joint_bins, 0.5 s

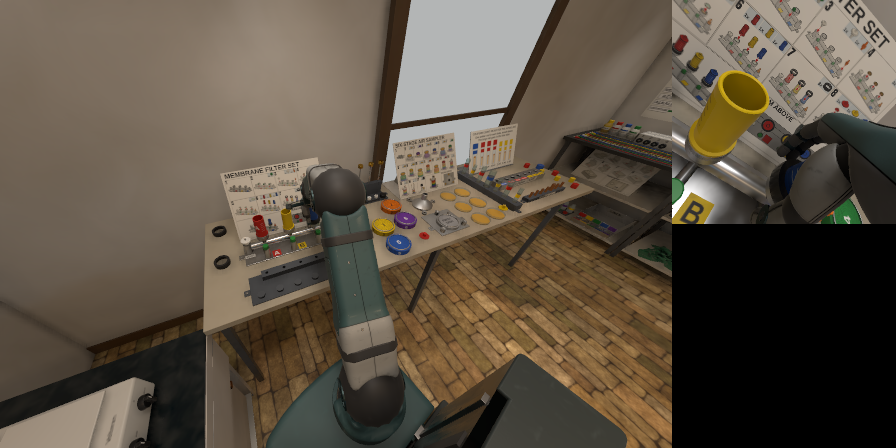R joints 23 35 90 21 0, 658 -235 102, -5 2 -100, 92 -39 -5, 64, tips 16 8 125, 24 85 125, 8 89 125. Torso joints 549. Base. Head -38 41. Camera 9 123 709, 60 -47 -65, -62 -79 0

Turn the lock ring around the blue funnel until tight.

143 114 157 104 128 162 128 128 128 128 126 128 128 128 128 128 128 128 128 128 128
